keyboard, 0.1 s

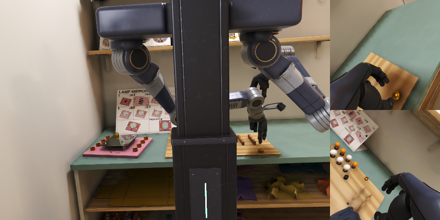R 421 206 1176, -3 99 14, -21 -14 97, 50, tips 15 14 124, 24 79 126, 6 79 125, -10 41 66, -22 39 60. L 413 388 1111, 0 100 0, -48 0 -88, 34, tips 15 -23 124, 23 -71 125, 7 -72 125, -10 -40 66, -21 -39 60. Base. Camera 460, -1 20 98, 100 6 0

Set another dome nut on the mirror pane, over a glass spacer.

R> x1 L> a1 f5
